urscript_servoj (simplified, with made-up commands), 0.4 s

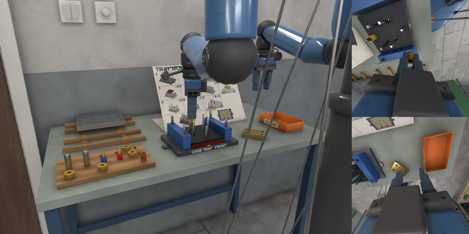R joints 5 -8 116 0 -108 0, 379 -242 186, 0 0 -100, -9 -100 0, 47. L joints -20 -14 114 0 -99 -101, 330 127 141, 0 1 -100, -86 51 0, 17. Torso joints 845. Base. Camera -325 536 384, 84 -45 -31, -47 -88 -1
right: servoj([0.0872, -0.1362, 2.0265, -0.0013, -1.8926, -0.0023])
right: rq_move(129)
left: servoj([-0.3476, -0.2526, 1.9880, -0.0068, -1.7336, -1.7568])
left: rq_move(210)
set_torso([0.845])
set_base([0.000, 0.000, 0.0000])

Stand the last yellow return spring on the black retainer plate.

right: servoj([0.0860, -0.1370, 2.0279, -0.0012, -1.8927, -0.0010])
left: servoj([-0.5346, -0.1830, 1.8681, 0.0009, -1.6788, -1.5809])
left: rq_move(228)
set_base([0.000, 0.000, -0.0002])
